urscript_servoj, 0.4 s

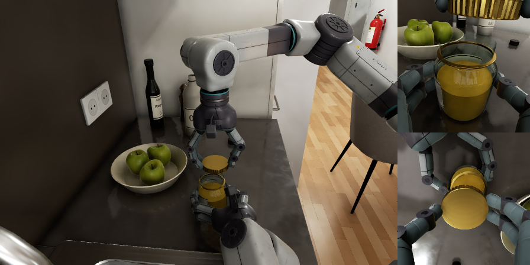R joints -30 142 56 86 -57 89 -144, 594 -192 136, 0 0 -100, 100 3 0, 55, tips 0 -36 145, 12 36 146, -12 37 146. L joints 100 29 -87 106 -147 21 -37, 601 -175 49, 47 -86 -20, -87 -49 0, 67, tips 0 43 145, 12 -41 147, -12 -40 147. Torso joints 138. Camera 550 315 492, 14 -87 -48, -99 -13 -4
servoj([-0.5216, 2.4712, 0.9761, 1.5054, -0.9913, 1.5606, -2.5213]) # right
rq_move(144) # right
set_thumb([0.000, -0.036, 0.145]) # right
set_index([0.012, 0.036, 0.146]) # right
set_middle([-0.012, 0.037, 0.146]) # right
servoj([1.7409, 0.4989, -1.5198, 1.8545, -2.5575, 0.3642, -0.6501]) # left
rq_move(120) # left
set_thumb([0.000, 0.043, 0.145]) # left
set_index([0.012, -0.041, 0.147]) # left
set_middle([-0.012, -0.040, 0.147]) # left
set_torso([0.138])

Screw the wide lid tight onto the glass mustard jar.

servoj([-0.6135, 2.4801, 1.0760, 1.4820, -1.0584, 1.5783, -2.5965]) # right
rq_move(174) # right
set_thumb([0.000, -0.021, 0.142]) # right
set_index([0.012, 0.026, 0.145]) # right
set_middle([-0.012, 0.025, 0.145]) # right
servoj([1.7433, 0.5012, -1.5188, 1.8574, -2.5564, 0.3654, -0.6503]) # left
rq_move(154) # left
set_thumb([0.000, 0.008, 0.137]) # left
set_index([0.012, -0.011, 0.140]) # left
set_middle([-0.012, -0.012, 0.140]) # left
